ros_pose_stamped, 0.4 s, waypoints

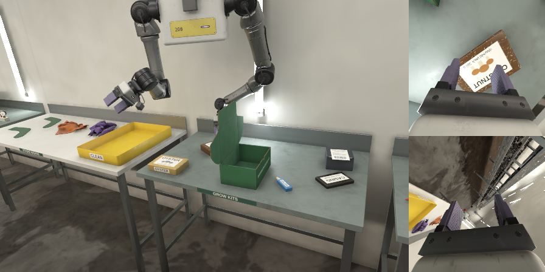R 379 -307 444, 31 -81 -50, 77 -9 63, 65. L -124 76 112, 41 -3 -91, -11 -99 -2, 64. Base. Camera 1422 249 710, -92 -17 -36, -14 99 -9
right_pose: {position: {x: 0.3789, y: -0.3070, z: 0.4443}, orientation: {x: 0.734, y: 0.461, z: -0.097, w: 0.490}}
right_gripper: {position: 0.0655}
left_pose: {position: {x: -0.1240, y: 0.0761, z: 0.1118}, orientation: {x: 0.976, y: -0.057, z: 0.210, w: 0.004}}
left_gripper: {position: 0.0639}
base: {forward: 0.0000, left: 0.0000, turn_left: 0.000}

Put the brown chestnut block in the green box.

right_pose: {position: {x: 0.2776, y: -0.2657, z: 0.4118}, orientation: {x: 0.689, y: 0.439, z: -0.128, w: 0.562}}
right_gripper: {position: 0.0524}
left_pose: {position: {x: -0.1296, y: 0.0950, z: 0.1042}, orientation: {x: 0.971, y: 0.017, z: 0.239, w: 0.014}}
left_gripper: {position: 0.0508}
base: {forward: -0.0001, left: 0.0001, turn_left: 0.000}
